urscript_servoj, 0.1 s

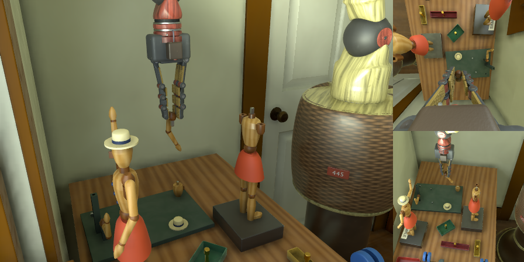R joints 36 17 27 82 1 53 -94, 532 -355 343, 1 1 -100, 84 -54 0, 19. Torso joints 360. Base. Camera 1137 104 577, -79 -50 -36, -54 84 -1
servoj([0.6238, 0.3016, 0.4710, 1.4345, 0.0178, 0.9322, -1.6336])
rq_move(219)
set_torso([0.360])
set_base([0.000, 0.000, 0.0000])

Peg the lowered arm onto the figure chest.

servoj([0.6030, 0.1785, 0.4916, 1.5511, 0.0127, 0.9308, -1.6011])
rq_move(235)
set_base([0.000, 0.000, 0.0003])
